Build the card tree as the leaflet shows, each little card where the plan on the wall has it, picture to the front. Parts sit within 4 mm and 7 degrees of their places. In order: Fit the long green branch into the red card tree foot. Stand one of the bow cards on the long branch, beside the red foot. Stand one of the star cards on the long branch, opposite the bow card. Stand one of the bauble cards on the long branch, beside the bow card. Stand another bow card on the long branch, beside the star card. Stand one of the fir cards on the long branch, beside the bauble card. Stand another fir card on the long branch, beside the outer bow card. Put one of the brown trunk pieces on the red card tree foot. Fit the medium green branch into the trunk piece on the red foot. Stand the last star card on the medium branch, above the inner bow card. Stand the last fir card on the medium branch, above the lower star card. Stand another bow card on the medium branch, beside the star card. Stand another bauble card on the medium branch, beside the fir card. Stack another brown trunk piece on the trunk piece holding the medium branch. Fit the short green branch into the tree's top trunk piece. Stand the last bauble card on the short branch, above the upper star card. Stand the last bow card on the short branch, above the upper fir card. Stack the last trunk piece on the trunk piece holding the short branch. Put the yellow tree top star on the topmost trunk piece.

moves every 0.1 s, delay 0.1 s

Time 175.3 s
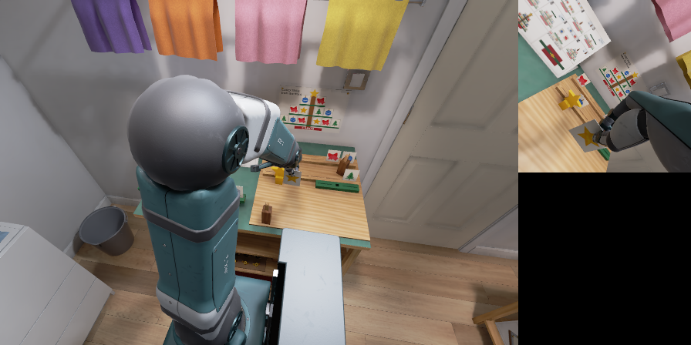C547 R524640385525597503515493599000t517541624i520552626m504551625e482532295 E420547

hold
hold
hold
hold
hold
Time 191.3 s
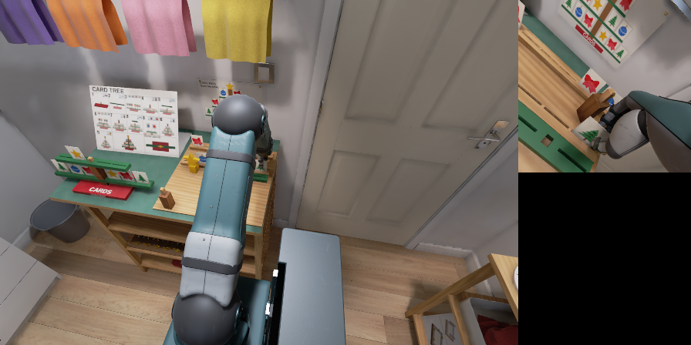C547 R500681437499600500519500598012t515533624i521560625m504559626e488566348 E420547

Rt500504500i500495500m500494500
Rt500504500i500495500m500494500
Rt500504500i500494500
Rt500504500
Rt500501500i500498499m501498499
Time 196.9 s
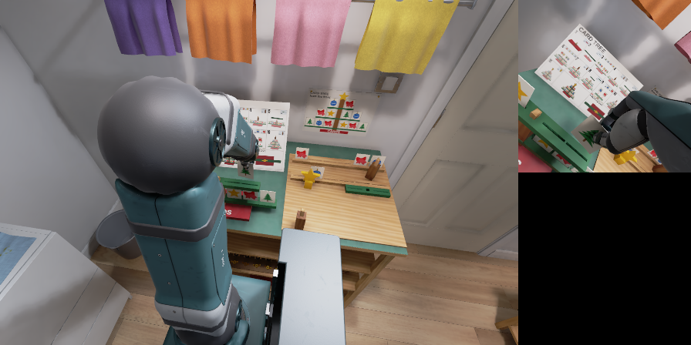C547 R488640392501600507515493599000t516540624i520551625m504549625e477531293 E420547

hold
hold
R490501502500497500500 B500500500
R480503504500494499500
R472505505500491499500
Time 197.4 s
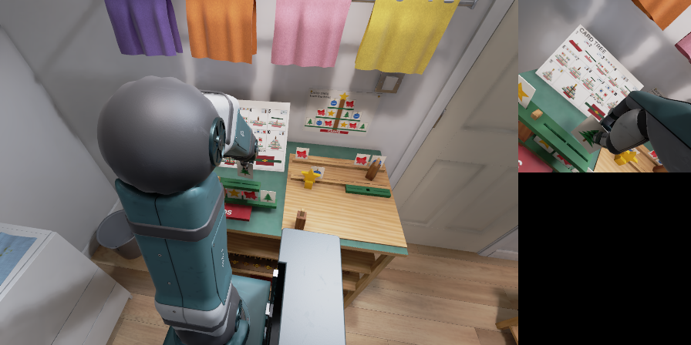C547 R487640392500600507515493599000t516540624i520551625m504549625e477531293 E420547

R470507505500491499500t501514495
R478509504500494500500
R489511502500497500500
R495509501
R498507500
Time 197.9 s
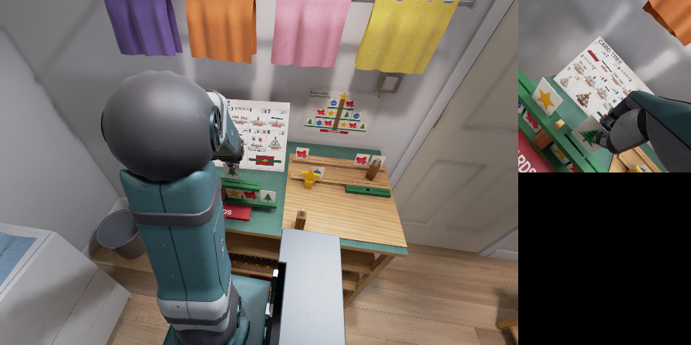C547 R476643394501600507502493600000t516540624i520551625m504549625e476532298 E420547

hold
hold
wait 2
R499501499
R499503499501500500500
hold
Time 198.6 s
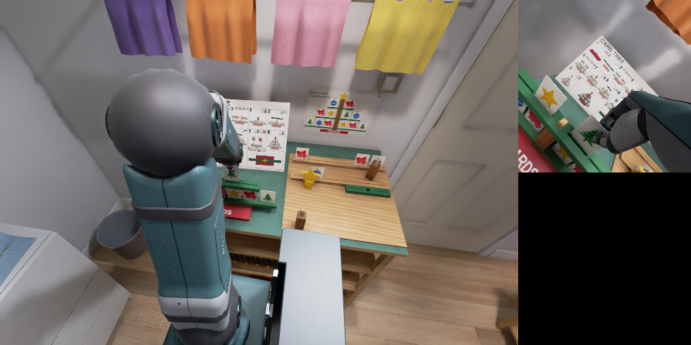C547 R475646394501600507502493600000t516540624i520551625m504549625e475533300 E420547

R500503500
R500505500
R500506500
R500506500
R500505499t500514495i500492497
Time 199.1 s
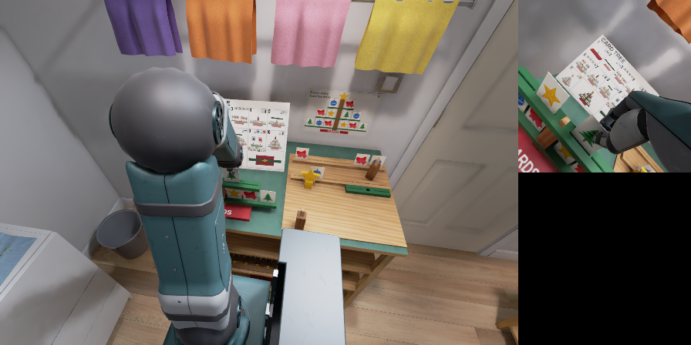C547 R475648394501600508502492600000t516540624i520551625m504549625e475533301 E420547

R500505499
R500504500
hold
hold
hold
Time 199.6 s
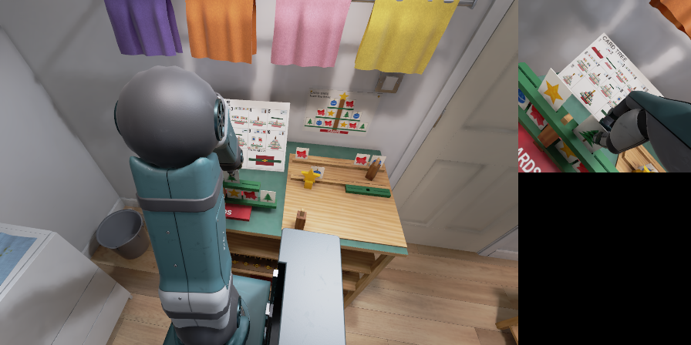C547 R475650394501600507502492600000t515540624i521551625m504549625e475534303 E420547

Rt500511496i500494498m501496498
Rt500504499i500498499m500499499
Rt500499500i500501500m500501500
Rt500497500i500503500m500503500
Rt500495500i500505500m500505500
Rt500488500i500513500m500514500
Rt500492500i500510500m500512500
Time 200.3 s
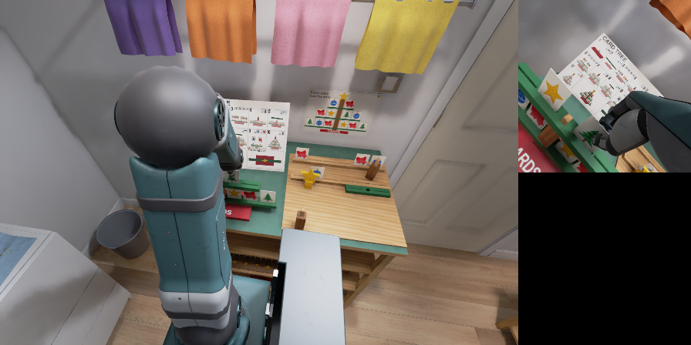C547 R475650394501600508502492600004t515536624i521556625m504554625e475534303 E420547

Rt500496500i500506500m500508500
hold
hold
R500498500
R500486500
R502473502
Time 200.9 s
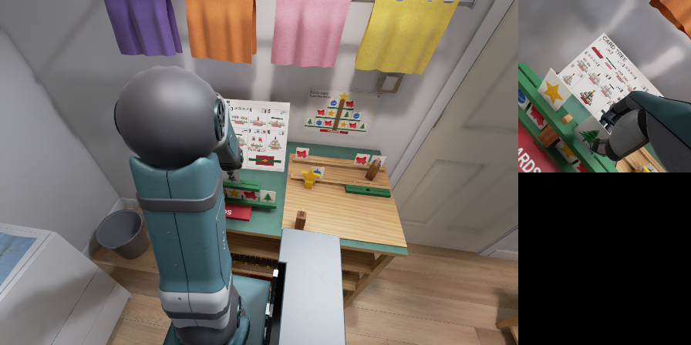C547 R475650394501600508502492600020t516529624i521564626m504564625e475533303 E420547

R515474513500502499500
R529485526499504498500
R537502535498505497500
R540513537499505497500
R541518536499504497500
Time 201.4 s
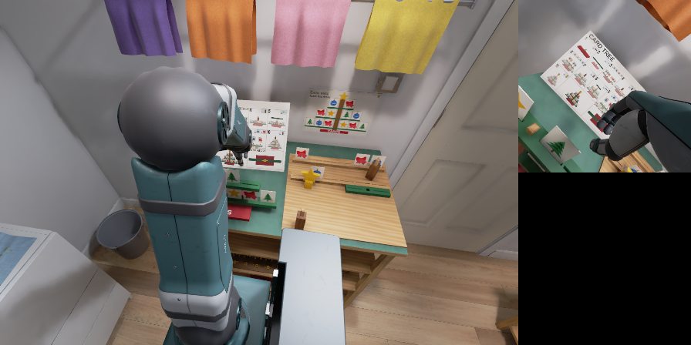C547 R482641401503600507505493600020t516529624i521564626m504564625e477534304 E420547

R542519536499504497500
R542520537499503497500
R542520536500503497500
R542520536500502497500
R542520536499502497500
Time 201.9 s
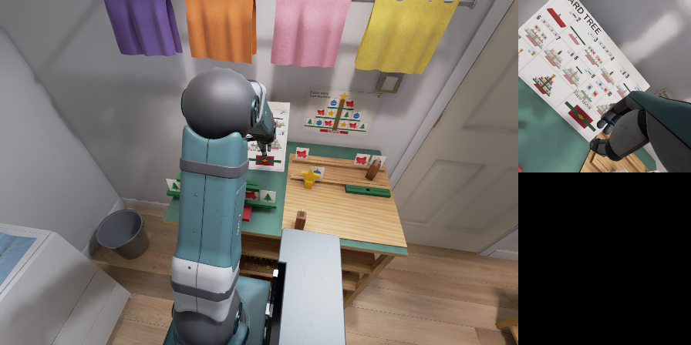C547 R503650420508600503512496599020t516529624i521564626m504564625e485544325 E420547

R541520536499502497500
R541520536499501497500
R541520536500501497500
R541520536500501497500
R541520536499501497500
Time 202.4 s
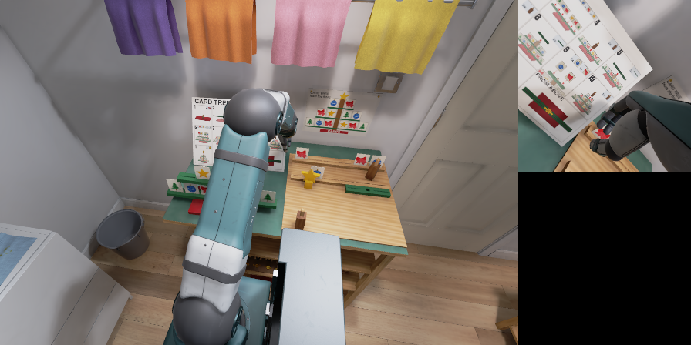C547 R526662441513599499515499599020t516529624i521564626m504564625e495561342 E420547

R539519535499500497500
R533516529
R524512522500500498500
R513506512
hold
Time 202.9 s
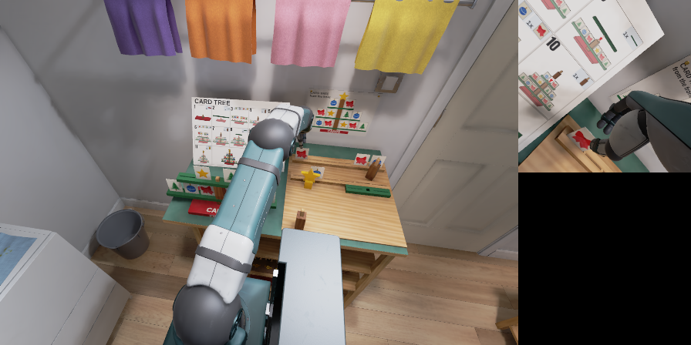C547 R544670457517599497516501599020t516529624i521564626m504564625e504584353 E420547

R501500500
hold
R501502500
R502512499
R502522498
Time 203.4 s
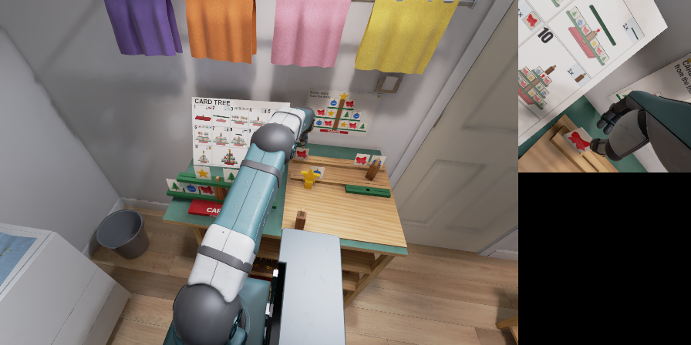C547 R545671458517598497516500599020t516529624i521564626m504564625e505586354 E420547

R502526498
R501521499
R500512499
R499504500501500500500
hold
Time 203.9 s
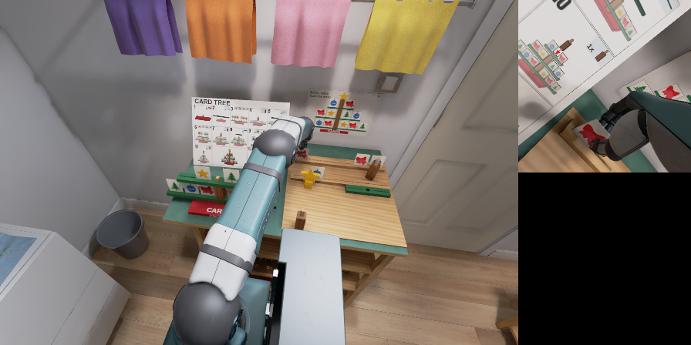C547 R546681457517598497516500599020t516529624i521564626m504564625e506591355 E420547

R500500500
Rt500505500i500494500m500495500
hold
Ri500494500m500494500
Rt499504500i500494500m500494500
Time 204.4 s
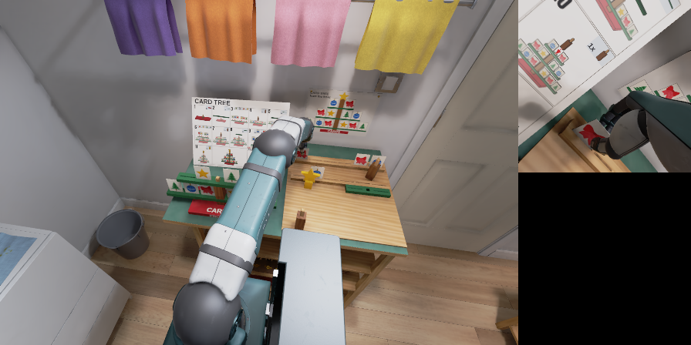C547 R546682457518598498516499599013t516533624i521560626m504561626e506591355 E420547

Rt499504500i500494500m500494500
Rt500504500i500493499m500494499
Rt500504500m500495499
Rt500504500m500497500
Rt500503499m500499500
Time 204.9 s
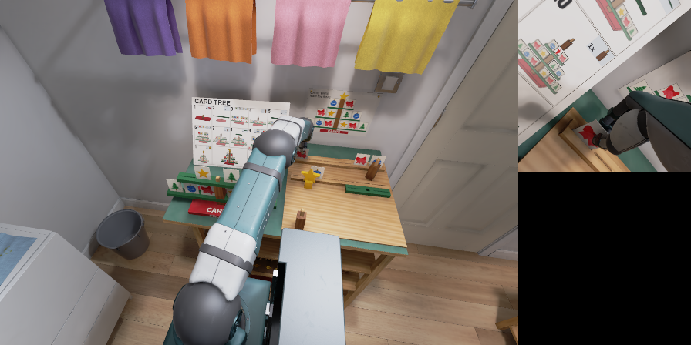C547 R546682457518598498516499599000t515538624i521552625m504552625e506591355 E420547

Rt501508497i499495498m501498499
Rt502513494i499491496m501496497
Rt502514494i499490496
R500498499t501514495i499490496m500495497
R498488497
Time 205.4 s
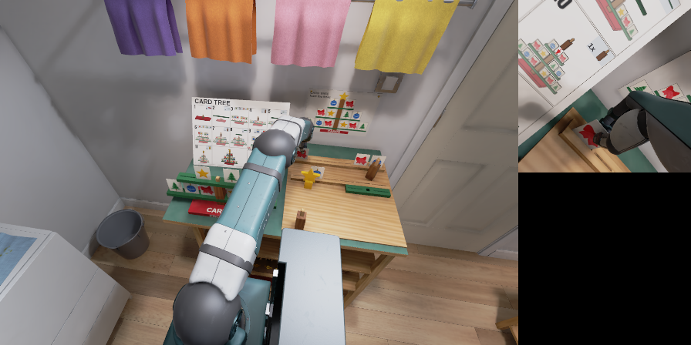C547 R546682457518598498516499599000t515540623i521550625m505551625e506591355 E420547

R496477492
R490469481501500500500
R485466471502500499500
R482465465
R481466463501500500500
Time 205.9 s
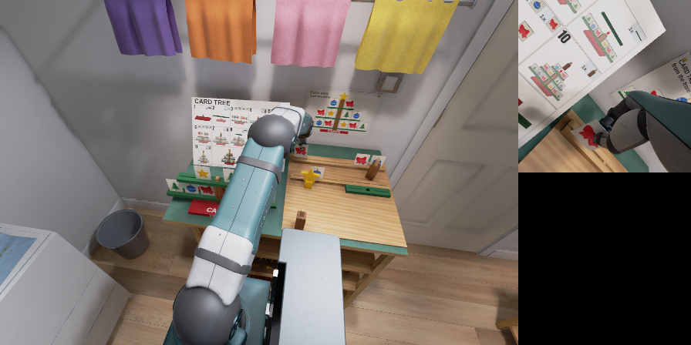C547 R542670450518598500516497599000t515540624i521550625m504551624e503575349 E420547

R480468463501500500500
R480468463501500500500
R481468463501500500500
R482469465501499500500
R485475471501499500500
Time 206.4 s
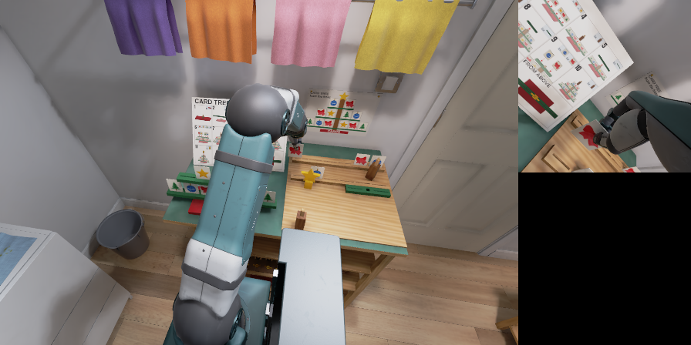C547 R532653431519598503515494599000t515540624i521550625m504551624e496552333 E420547

R489482479
R494490490
R498497497
hold
R500500500
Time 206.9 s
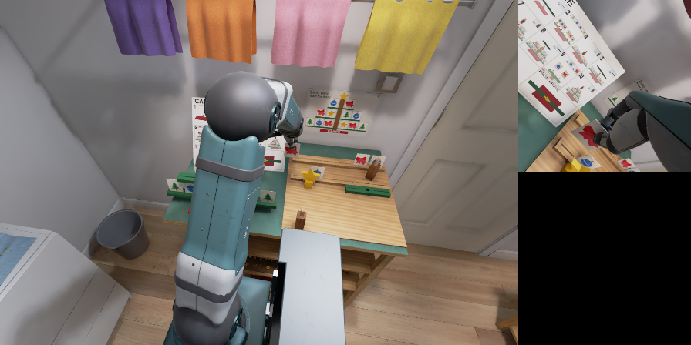C547 R528645422519598505515492599000t515540624i521550625m504551624e491544323 E420547

hold
B506500500
B516500500
B528500500
B539500500
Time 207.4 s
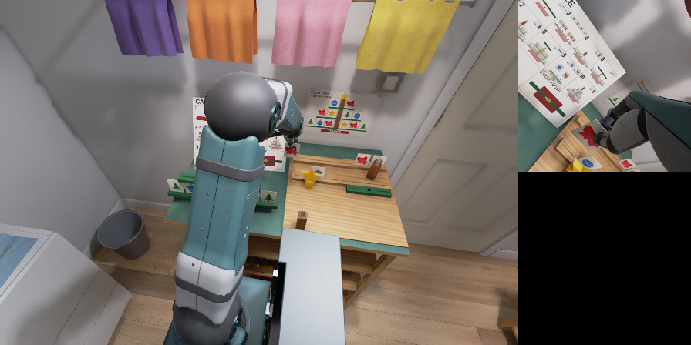C547 R527645422519598504515493599000t515540624i521550625m504551624e490544323 E420547

B548500500
B556500500
B563500500
B567500500
B568500500
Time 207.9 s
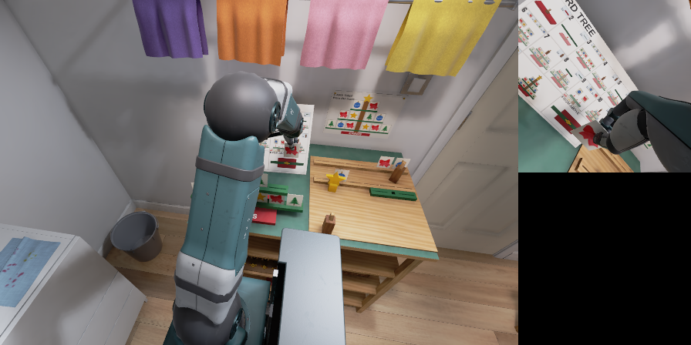C547 R527645422519598504515493599000t515540624i521550625m504551624e491544323 E420547

B568500500
B567500500
B562500500
B555500500
B547500500
